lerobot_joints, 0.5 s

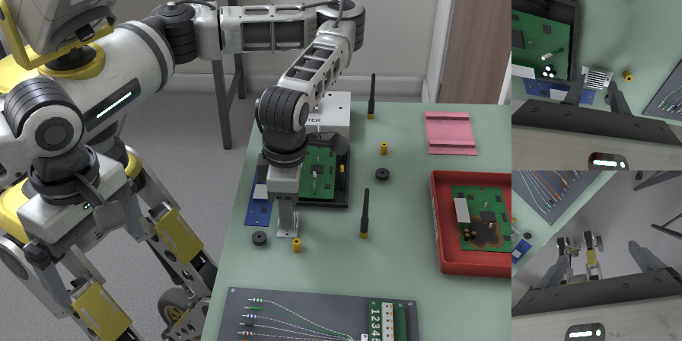R joints 131 60 -95 124 -56 103 -113, 301 -221 213, 0 0 -100, 0 -100 0, 110. L joints 88 38 -86 120 -90 93 -72, 354 106 36, 0 0 -100, 44 -90 0, 43. Torso joints 285. Base. Camera 733 -459 725, -46 60 -66, 82 56 -7
{"right_j1.pos": 130.7, "right_j2.pos": 60.1, "right_j3.pos": -95.4, "right_j4.pos": 124.0, "right_j5.pos": -56.0, "right_j6.pos": 103.0, "right_j7.pos": -113.1, "right_grip.pos": 100, "left_j1.pos": 87.9, "left_j2.pos": 37.9, "left_j3.pos": -86.5, "left_j4.pos": 120.4, "left_j5.pos": -90.2, "left_j6.pos": 92.6, "left_j7.pos": -71.7, "left_grip.pos": 39, "t1.pos": 285.2, "forward.pos": 0.0, "left.pos": 0.0, "turn_left.pos": 0.0}

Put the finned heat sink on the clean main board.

{"right_j1.pos": 130.7, "right_j2.pos": 60.1, "right_j3.pos": -95.4, "right_j4.pos": 124.0, "right_j5.pos": -56.0, "right_j6.pos": 103.0, "right_j7.pos": -113.1, "right_grip.pos": 100, "left_j1.pos": 86.8, "left_j2.pos": 38.1, "left_j3.pos": -87.5, "left_j4.pos": 120.8, "left_j5.pos": -92.1, "left_j6.pos": 91.7, "left_j7.pos": -71.5, "left_grip.pos": 41, "t1.pos": 285.2, "forward.pos": 0.0, "left.pos": -0.1, "turn_left.pos": 0.0}
